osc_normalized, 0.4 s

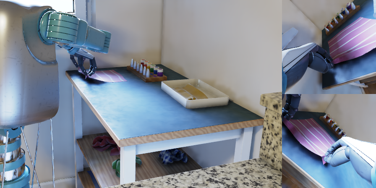R 564 21 50, 6 -3 -100, 81 -59 7, 0, tips 16 42 122, 21 57 124, 4 58 125. L 681 169 49, 6 -3 -100, -89 45 -6, 1, tips 16 -41 122, 21 -57 124, 5 -58 124. Base. Camera -847 -1025 508, 84 44 -31, 47 -88 2

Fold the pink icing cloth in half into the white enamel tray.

[-0.001, -0.004, 0.019, 0.000, 0.000, 0.000, 1.00, 0.000, 0.000, 0.000, 0.001, -0.008, -0.005, 0.000, 0.000, 0.000, -0.002, 0.000, 0.014, 0.000, 0.000, 0.000, 1.00, 0.000, 0.000, 0.000, 0.000, 0.000, 0.000, 0.000, 0.000, 0.000, 0.000, 0.000, 0.000]
